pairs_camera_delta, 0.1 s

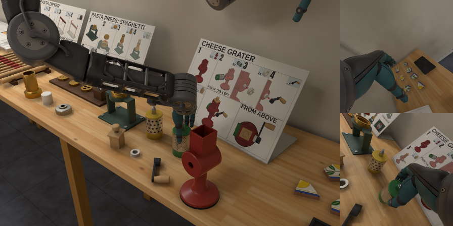R 35 57 979, 1 85 52, 16 -51 84, 65, tips 15 8 125, 21 88 126, 4 89 126, -12 90 122. L 330 -196 681, 0 86 52, -71 -37 61, 96, tips 15 12 123, 21 -106 124, 4 -106 125, -13 -107 122. Camera 637, 0 -86 -52

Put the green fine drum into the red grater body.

R: position x=+0 y=+1 z=+0 grip=-13 thumb thumb_x=+0 thumb_y=+4 thumb_z=+0 index index_x=+0 index_y=-7 index_z=+0 middle middle_x=+0 middle_y=-6 middle_z=-1 ring ring_x=+0 ring_y=-9 ring_z=+0 | L: position x=+0 y=+0 z=+0
